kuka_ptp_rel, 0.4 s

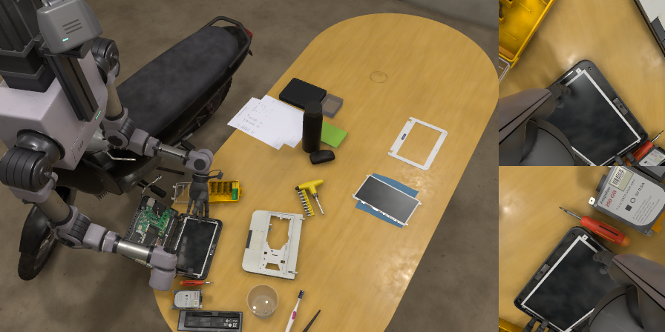R joints -7 -3 83 39 -83 81, 307 -76 118, -5 98 -19, -5 -19 -98, 96, tips 15 -12 123, 30 143 97, 5 144 111, -20 145 98, -40 102 103. L joints -8 -4 83 39 -81 80, 305 70 116, -4 -98 -19, 2 -19 98, 96, tips 15 12 123, 30 -143 97, 5 -144 111, -20 -145 97, -40 -101 104. Torso joints 679. Base. Camera 811 -773 1695, -18 57 -80, 97 23 -6

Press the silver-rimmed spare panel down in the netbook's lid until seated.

R: PTP_REL {A1 -1.03, A2 0.44, A3 6.23, A4 0.13, A5 -4.09, A6 3.23}
L: PTP_REL {A1 -1.08, A2 0.37, A3 6.29, A4 -0.03, A5 -4.13, A6 3.19}
